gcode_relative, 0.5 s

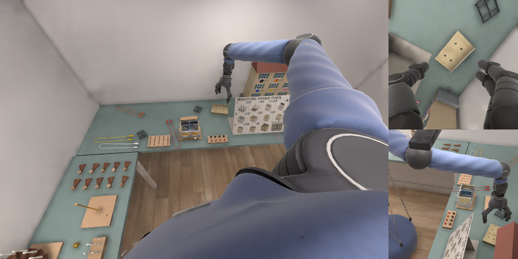R 817 -705 178, 0 -1 -100, 100 0 0, 110, tips 0 -67 176, 15 65 178, -15 66 178. Base. Camera 123 -47 934, 53 -29 -80, -49 -87 0

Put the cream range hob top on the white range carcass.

G91 G1 X0.4 Y0.4 Z-45.8 A0.1 B0.0 C-19.1 S109.9
